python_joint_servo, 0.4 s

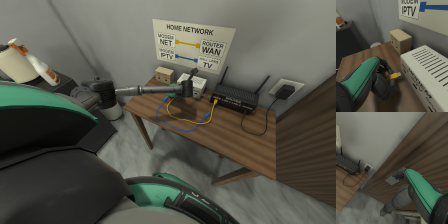R joints 102 62 -40 90 75 -113 19, 458 -381 518, 0 0 -100, 100 0 0, 96, tips 15 -12 123, 21 106 124, 4 106 125, -13 107 122, -28 104 102. L joints 60 40 -77 92 20 -93 147, 573 248 29, 45 -4 -89, -11 -99 -1, 4, tips 17 -33 106, 19 -59 109, 7 -45 63, -10 -43 56, -22 -42 51. Torso joints 275. Base. Head 29 48. Camera 108 38 521, 51 32 -80, 48 -88 -4
right.servo_j([1.786, 1.078, -0.690, 1.568, 1.315, -1.968, 0.334])
right.gripper.move(0.096)
right.move_thumb(0.015, -0.012, 0.123)
right.move_index(0.021, 0.106, 0.124)
right.move_middle(0.004, 0.106, 0.125)
right.move_ring(-0.013, 0.107, 0.122)
right.move_little(-0.028, 0.104, 0.102)
left.servo_j([1.049, 0.701, -1.346, 1.609, 0.343, -1.625, 2.561])
left.gripper.move(0.004)
left.move_thumb(0.017, -0.033, 0.106)
left.move_index(0.019, -0.059, 0.109)
left.move_middle(0.007, -0.045, 0.063)
left.move_ring(-0.010, -0.043, 0.056)
left.move_little(-0.022, -0.042, 0.051)
torso.move(0.275)
base.move(0.000, 0.000, 0.000)
head.move(0.501, 0.846)

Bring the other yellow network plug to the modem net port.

left.servo_j([1.055, 0.691, -1.341, 1.583, 0.344, -1.614, 2.549])
left.gripper.move(0.000)
left.move_thumb(0.019, -0.039, 0.103)
left.move_index(0.019, -0.051, 0.105)
left.move_ring(-0.010, -0.043, 0.055)
left.move_little(-0.021, -0.041, 0.051)
